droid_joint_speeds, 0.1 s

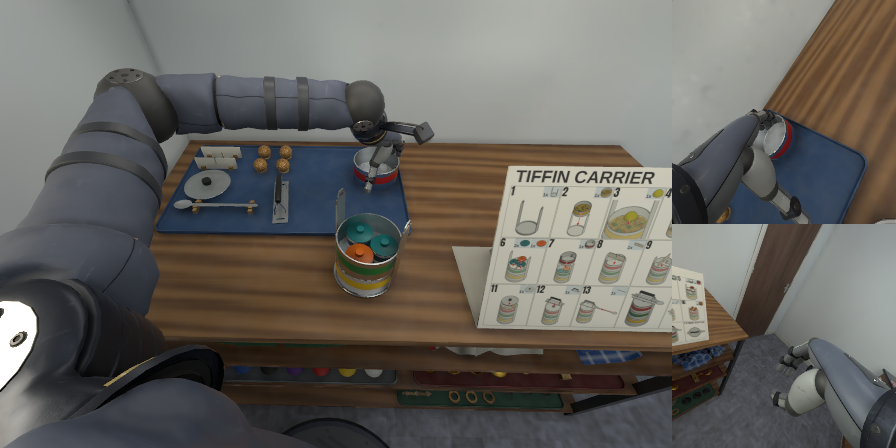R joints -43 49 114 129 86 -102 21, 208 -550 323, 35 -1 -94, 80 -52 30, 26, tips 15 26 124, 24 67 125, 6 67 125, -10 40 66, -21 39 59. L joints 95 47 -99 99 62 -63 60, 620 205 128, 0 0 -100, -100 2 0, 96, tips 15 30 112, 21 -123 112, 4 -125 113, -12 -125 109, -29 -120 89. Torso joints 622. Head 30 49. Camera 118 39 540, 57 33 -75, 50 -87 0

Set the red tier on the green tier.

[0.00, 0.00, -0.01, -0.01, -0.01, 0.01, 0.00, 0.73, 0.000, 0.000, 0.000, 0.000, 0.000, 0.000, 0.000, 0.000, 0.000, 0.000, 0.000, 0.000, 0.000, 0.000, 0.000, -0.18, -0.28, 0.08, -0.98, 0.26, 0.35, -0.69, 0.00, 0.000, 0.075, -0.040, 0.000, -0.038, -0.019, 0.000, -0.017, 0.002, 0.000, 0.000, 0.000, 0.000, 0.000, 0.000, 0.000, 0.00, 0.00]
